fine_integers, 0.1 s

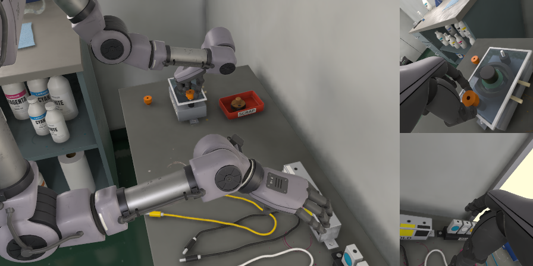R 494 -220 184, 30 -2 -95, 84 -47 27, 96, tips 15 -12 123, 26 105 124, 5 106 125, -16 106 122, -40 102 103. L 410 359 99, 0 0 -100, 87 -49 0, 12, tips 15 -28 124, 22 -64 125, 5 -45 62, -12 -43 55, -28 -40 51. Base. Camera 207 -662 838, 16 73 -66, 97 -26 -5
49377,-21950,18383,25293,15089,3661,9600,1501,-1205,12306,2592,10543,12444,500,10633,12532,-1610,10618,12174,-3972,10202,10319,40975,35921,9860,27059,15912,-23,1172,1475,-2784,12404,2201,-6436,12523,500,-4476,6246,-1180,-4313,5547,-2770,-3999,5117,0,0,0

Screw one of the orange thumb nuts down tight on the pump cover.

49380,-21948,18387,25293,15089,3661,9600,1499,-1201,12307,2591,10539,12445,500,10631,12533,-1610,10615,12175,-3972,10200,10320,40933,35956,9838,27428,15260,-19,0,1915,-4383,11937,2103,-4868,12036,500,-4479,6237,-1170,-4317,5539,-2749,-4007,5110,-2,-2,0
